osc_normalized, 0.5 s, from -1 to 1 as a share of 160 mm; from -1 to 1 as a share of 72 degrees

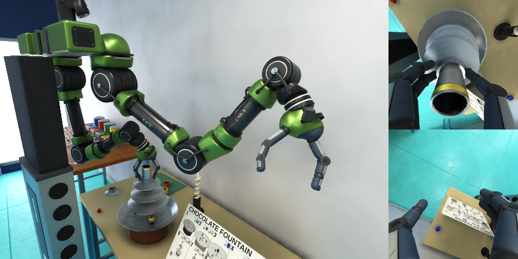R 138 -827 593, -52 -4 -85, -38 91 19, 97, tips 0 -58 146, 12 56 147, -12 56 147. L 239 -175 308, 0 -1 -100, 78 -63 1, 50, tips 0 29 148, 12 -42 146, -12 -36 148. Base. Camera -315 -952 810, 72 63 -28, 66 -75 2

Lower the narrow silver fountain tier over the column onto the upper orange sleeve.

[0.000, 0.000, 0.000, 0.000, 0.000, 0.000, -0.54, 0.000, 0.000, 0.000, 0.000, 0.000, 0.000, 0.000, 0.000, 0.000, 0.008, 0.001, -0.008, 0.000, 0.000, 0.000, 0.11, 0.000, 0.086, 0.015, 0.000, -0.017, 0.000, 0.000, -0.122, 0.016, 0.000, 0.000, 0.000]
